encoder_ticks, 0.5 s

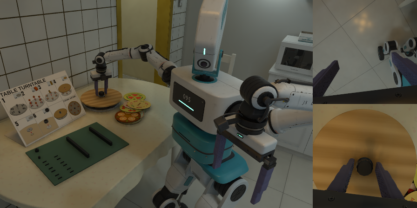R joints 39 101 -61 60 101 -70 -130, 241 -796 87, 0 -16 -99, -100 -2 1, 52. L joints 24 126 2 118 133 -98 24, 270 385 342, 0 0 -100, 0 -100 0, 128. Torso joints 307. Base. Camera 717 690 820, -47 -75 -47, -86 51 5
2486,3193,1357,2731,3195,1253,574,52,2323,3485,2072,3389,3567,938,2317,128,307,0,0,2048

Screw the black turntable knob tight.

2527,3083,1463,2512,3157,1087,384,52,2323,3485,2072,3389,3567,938,2317,128,307,0,0,2048
